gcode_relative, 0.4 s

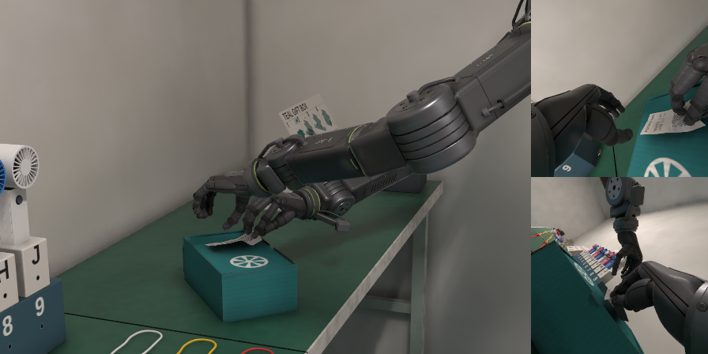R 583 129 904, 55 59 -59, 21 59 78, 0, tips 11 37 104, 18 42 105, 3 45 106, -11 41 101, -23 40 91. L 628 202 951, 40 -12 -91, -87 26 -42, 30, tips 12 -18 104, 18 -61 105, 4 -60 106, -11 -61 102, -23 -62 91. Base. Camera 166 1533 1369, 26 -93 -24, -96 -27 -1

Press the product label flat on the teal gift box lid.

T1 G91 G1 X0.0 Y0.0 Z0.0 A-0.1 B0.1 C0.1 S0.0
T2 G91 G1 X22.5 Y-32.5 Z-21.6 A-0.1 B0.0 C-0.5 S29.8
